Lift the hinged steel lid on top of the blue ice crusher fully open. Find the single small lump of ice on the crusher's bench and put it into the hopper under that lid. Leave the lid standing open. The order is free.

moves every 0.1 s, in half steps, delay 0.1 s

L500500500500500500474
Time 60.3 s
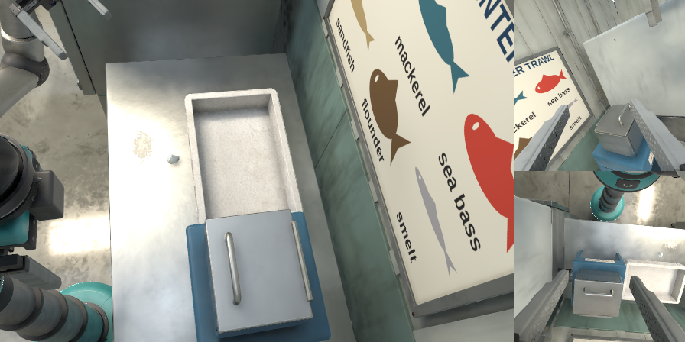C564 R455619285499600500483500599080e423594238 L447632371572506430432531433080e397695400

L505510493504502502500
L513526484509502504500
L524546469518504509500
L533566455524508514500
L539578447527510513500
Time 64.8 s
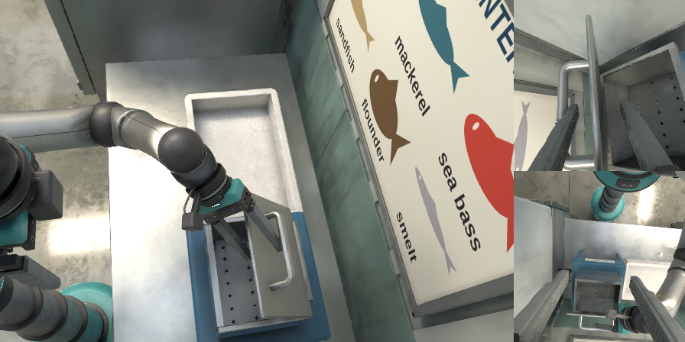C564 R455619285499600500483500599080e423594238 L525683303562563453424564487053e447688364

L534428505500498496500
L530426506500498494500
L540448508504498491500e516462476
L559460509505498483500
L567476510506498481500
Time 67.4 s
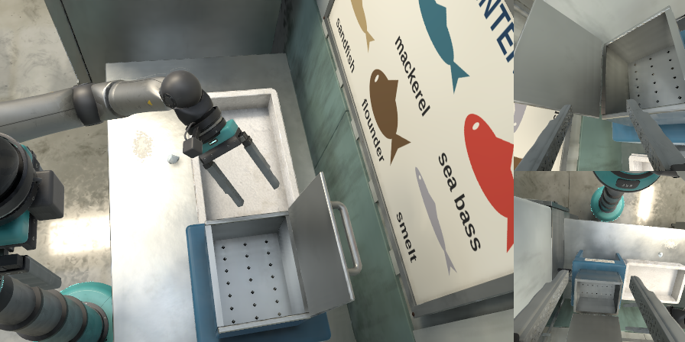C564 R455619285499600500483500599080e423594238 L520690333563556446425560474070e430697381

L465588555490490513500
L467588554490486513500
L467588554490484513500e435534512
L466590555490484513500
L466588555491482511500
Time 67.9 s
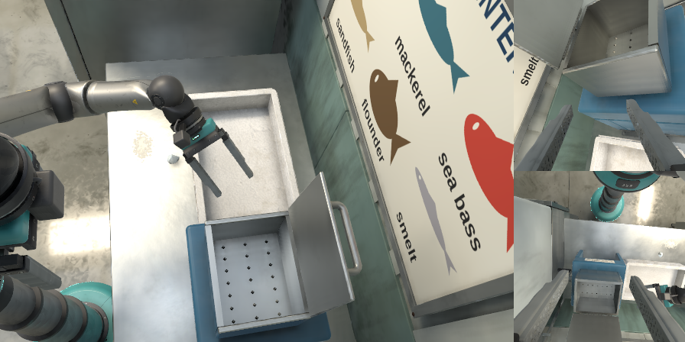C564 R455619285499600500483500599080e423594238 L510714348562557447422548460070e412707387

L466588555491480511500
L464588557491478511500
L459586557491476511500
L458584556491474511500
L458582556491474511500e444516490
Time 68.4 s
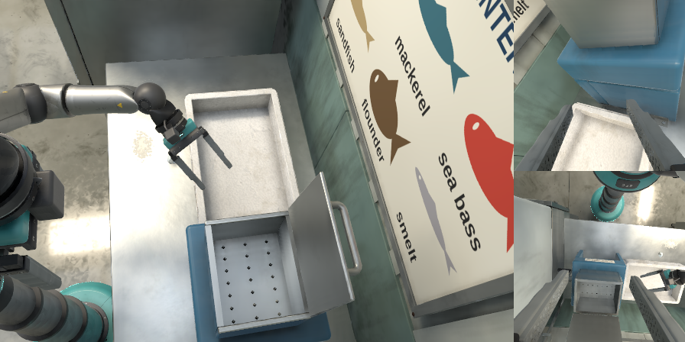C564 R455619285499600500483500599080e423594238 L500738363566560454427535441070e394712389

L455582557489472511500e443518485
L452580558490470509500e443514485
L448580559490468509500e446512484
L448578559490468509500e450512480
L446578558490466509500
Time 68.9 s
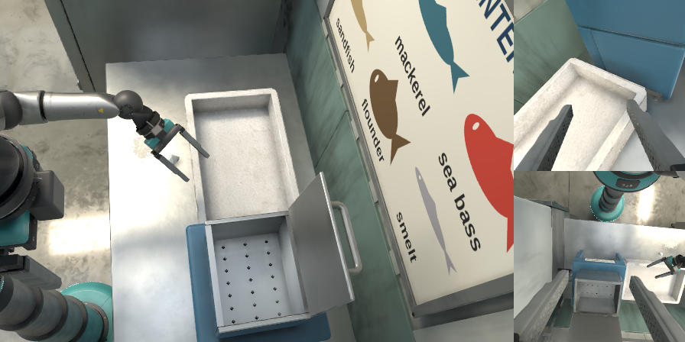C564 R455619285499600500483500599080e423594238 L487760379571562467443522421070e378716385

L444576557491466507500
L445576555491464507500
L444574557489464506500
L442576556490464504500
L443576554490466503500
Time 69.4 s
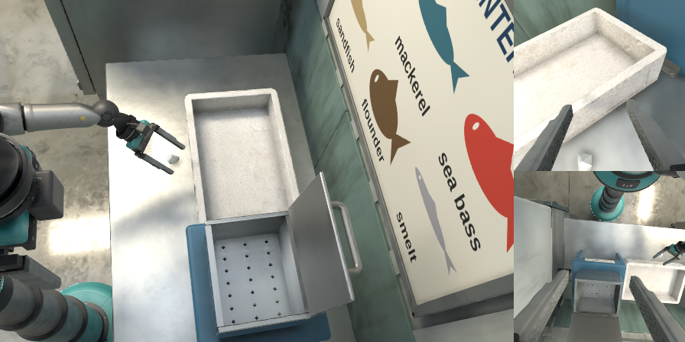C564 R455619285499600500483500599080e423594238 L471781395575564484471510405070e368720379

L448574552488466502500
L452568548490470503500
L466552536493476501500
L478534523496484500500
L489518511
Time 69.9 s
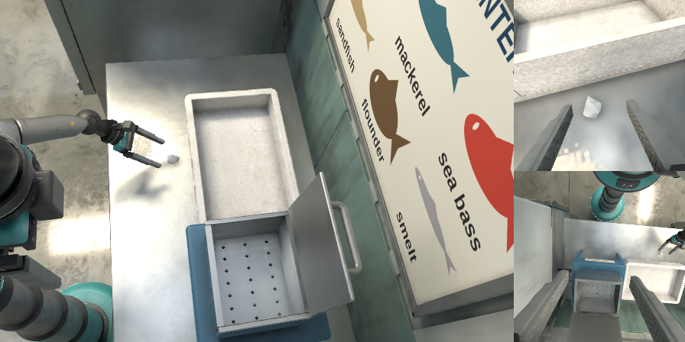C564 R455619285499600500483500599080e423594238 L457799408576565500500501400070e368725371

L497506503
hold
hold
L517508505500496500500
L533516509500492500500
L540528508500494500500
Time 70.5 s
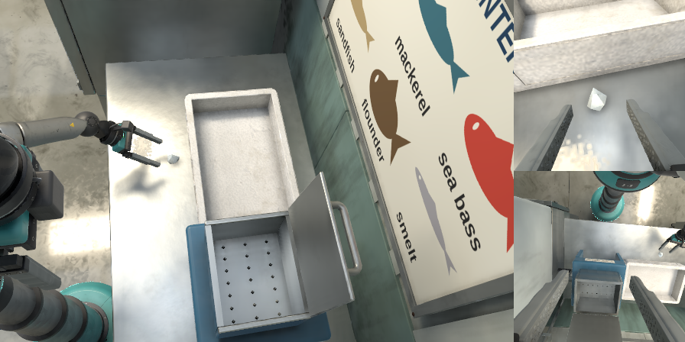C564 R455619285499600500483500599080e423594238 L457802410576565503504500400070e370726370

L536536506501496498500
L531534504
L523528501500498500500
L517520501
L513516501
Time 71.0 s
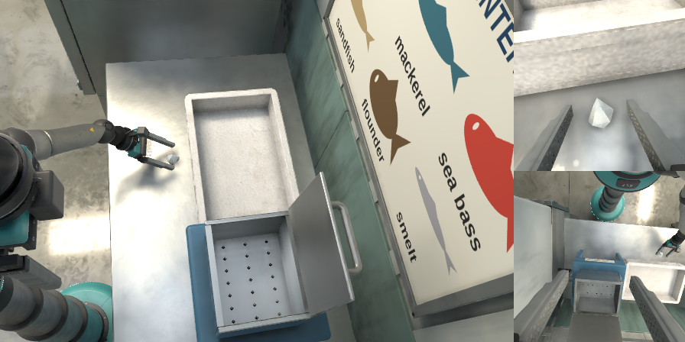C564 R455619285499600500483500599080e423594238 L466810412576564506508500400070e387728369

hold
hold
hold
L500500500500500500460
L500500500500500500460
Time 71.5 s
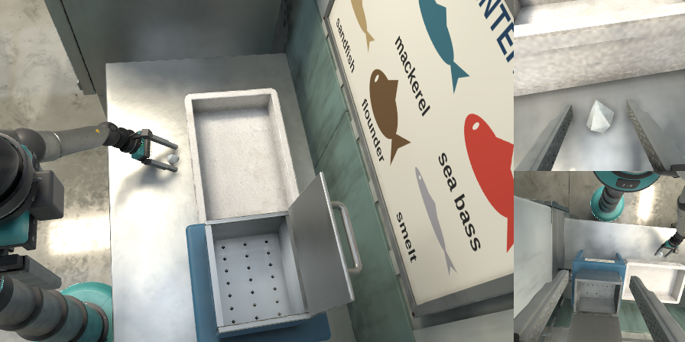C564 R455619285499600500483500599080e423594238 L467812412576565506508500400070e392727369

L500500500500500500460
L500502500500500500460
L500500500500500500460
L500500500500500500460
L499500502500500500466
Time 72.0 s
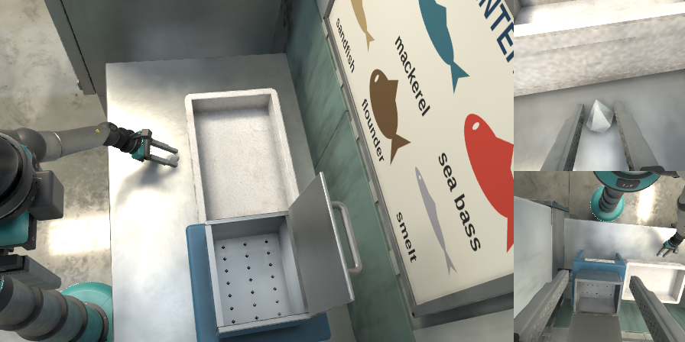C564 R455619285499600500483500599080e423594238 L467812412576565506508500400033e392727369

hold
hold
hold
L493490495496506500500
L489470489494514500500
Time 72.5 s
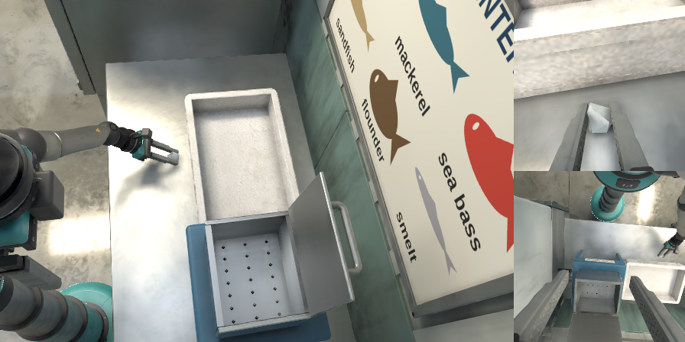C564 R455619285499600500483500599080e423594238 L468812412576564506508500400027e392727369

L495442474490522498500
L501426455486528497500e443490518
L512418440487530495500
L522416431489530495500
L528416425489528495500
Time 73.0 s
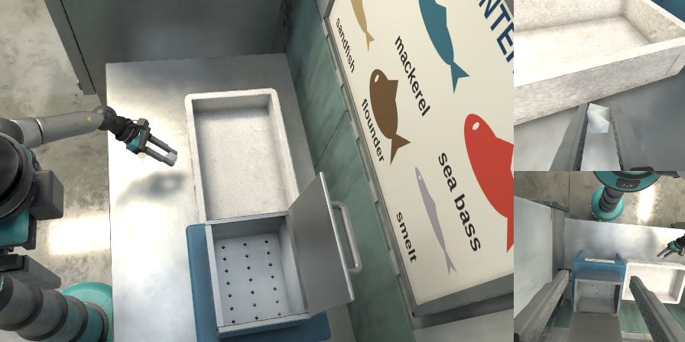C564 R455619285499600500483500599080e423594238 L470792399576561479482489402027e377724374

L530416426491524496500
L535416430493522497500
L537418435494522498500
L540416439495520496500e514490519
L539414441495518496500e519492517
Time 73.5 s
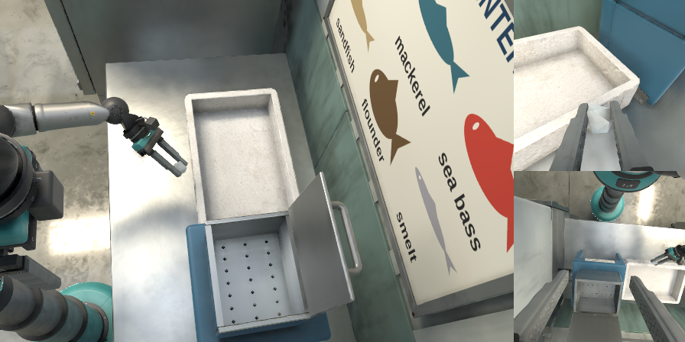C564 R455619285499600500483500599080e423594238 L480769380571557460462484409027e375720380

L539414442496516498500e527488520
L542412446498516499500
L543414448497514497500
L544412451497514497500
L544412451499514497500
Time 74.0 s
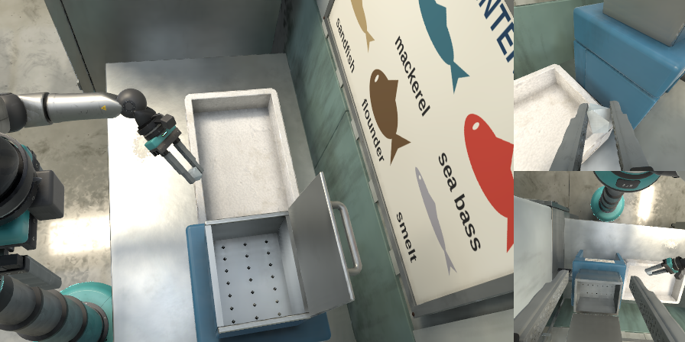C564 R455619285499600500483500599080e423594238 L490748366567555450450482415027e382717385

L543412453501514498500
L543412453501514498500
L543410453503512499500
L544412451503512499500e578480495
L545414449503512499500e583478488
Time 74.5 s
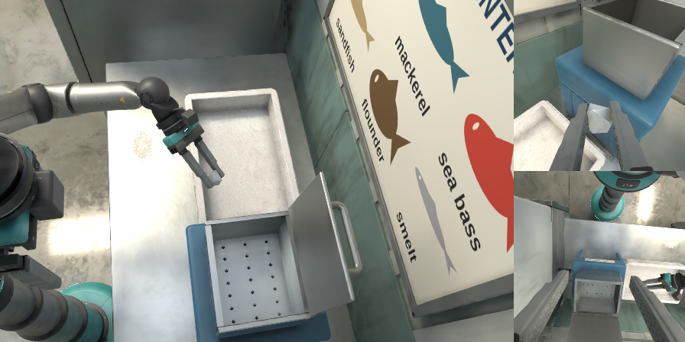C564 R455619285499600500483500599080e423594238 L502724353560555442440484422027e399711388

L545418447503512499500e584470485
L544420445504512500500e586464479
L545428436506512500500
L547438426508510501500
L545456417510510502500
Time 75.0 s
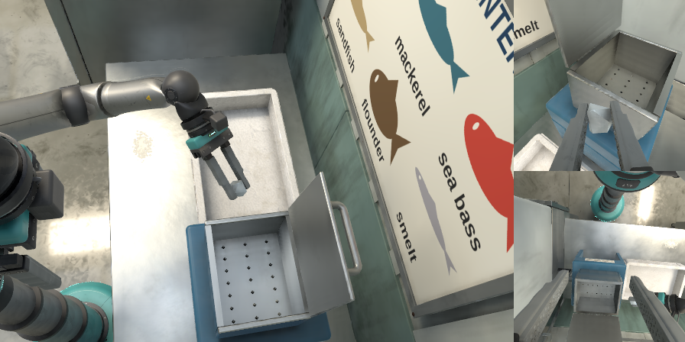C564 R455619285499600500483500599080e423594238 L515703337553558438431487429027e423703383

L542478409514510503500
L538508407516508504500
L533534408516504504500
L526556416514504503500
L521570427513502505500
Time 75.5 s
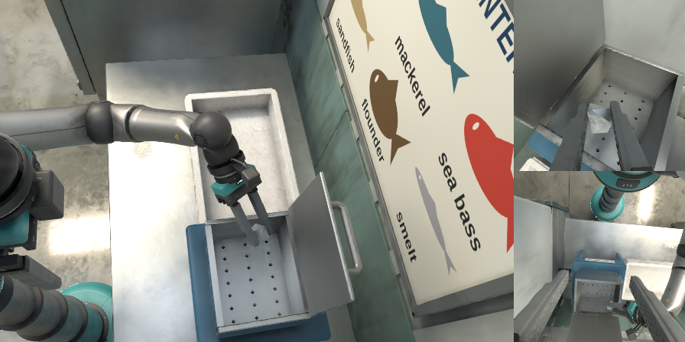C564 R455619285499600500483500599080e423594238 L525704312546568443426493433027e441694369

L519578439513500505500e516514444
L516580450513500505500e513516447
L511574461511500505500
L509566473509500504500
L509554482507500505500
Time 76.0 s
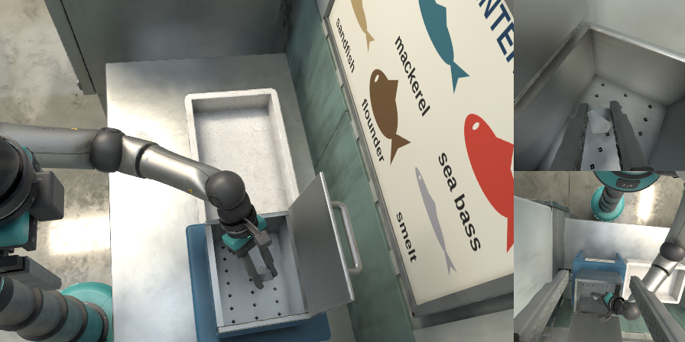C564 R455619285499600500483500599080e423594238 L530724298542576451426497433027e446697355

L507544488505500504500
L506536492504498502500
L505532493504498502500
L504524495504500502500
L503516497
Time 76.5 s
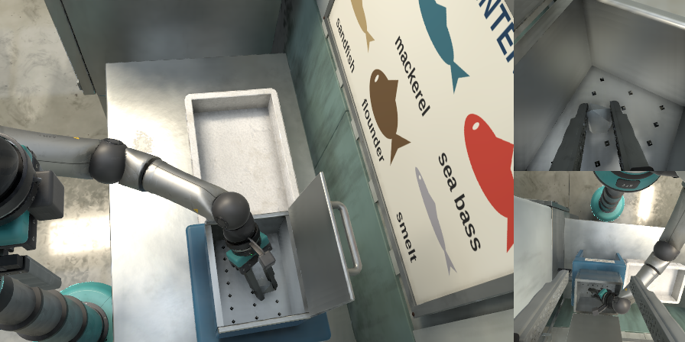C564 R455619285499600500483500599080e423594238 L531735295539580454427498432027e447698349

L503508499
hold
hold
hold
L500504500501500503529
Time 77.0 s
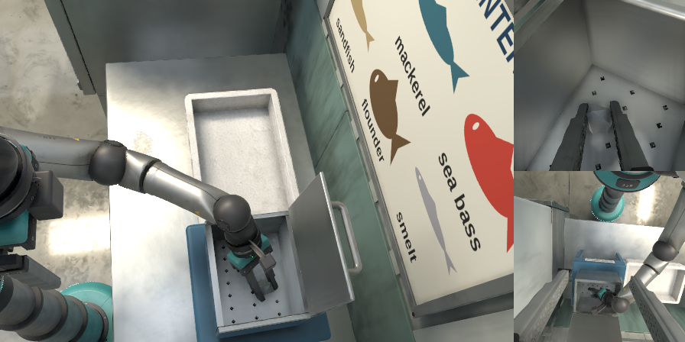C564 R455619285499600500483500599080e423594238 L532737295539580455426498432027e447698348

hold
L501500498500500500500
hold
hold
hold
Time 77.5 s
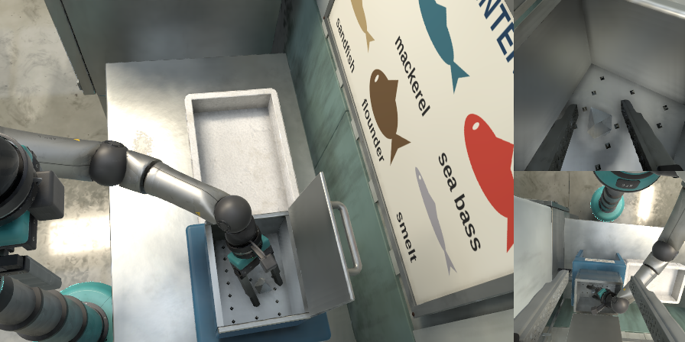C564 R455619285499600500483500599080e423594238 L532737295539580455426498432056e447698348

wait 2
L497482503499500497500
L494460504495502496500
L488442504493502495500
L481430505492504494500
L474416505489504491500
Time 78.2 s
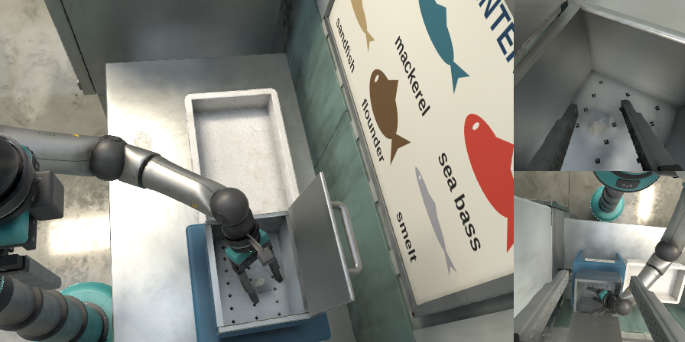C564 R455619285499600500483500599080e423594238 L530730296541578452426498433056e447697351

L469406507489504491500e491496533
L463400506489506491500e492494529
L461400506489506491500e495490528
L464404505489504491500
L466412503488504493500
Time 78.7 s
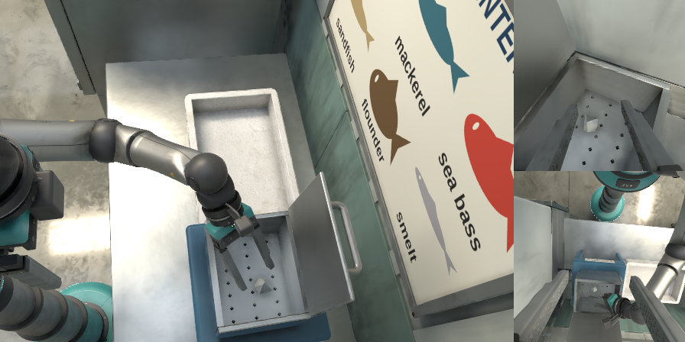C564 R455619285499600500483500599080e423594238 L522704297545569443423498437056e444696361

L472432504492504494500
L481456503495504496500
L491480501
L498494499
hold
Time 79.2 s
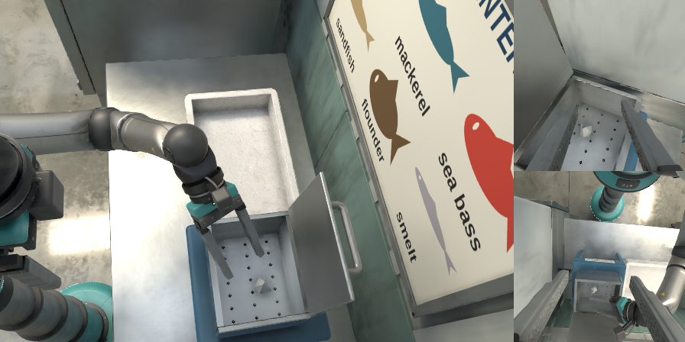C564 R455619285499600500483500599080e423594238 L515688298546562437421497439056e444693365

hold
hold
hold
hold
hold
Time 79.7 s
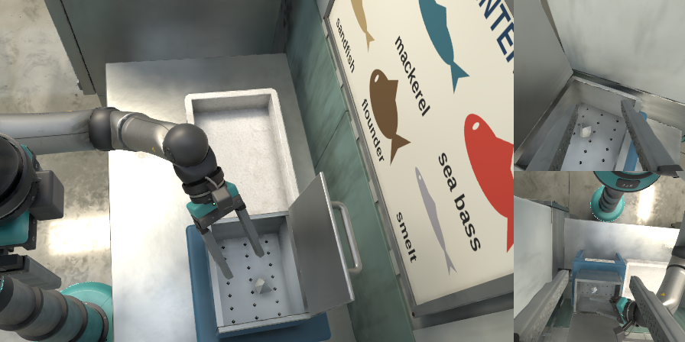C564 R455619285499600500483500599080e423594238 L515688298546563437421497439056e444692364

hold
hold
hold
hold
hold
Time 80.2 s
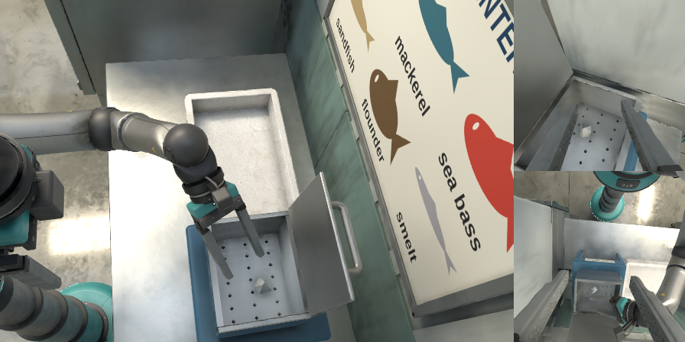C564 R455619285499600500483500599080e423594238 L515688298546563437421497439056e444693364

done
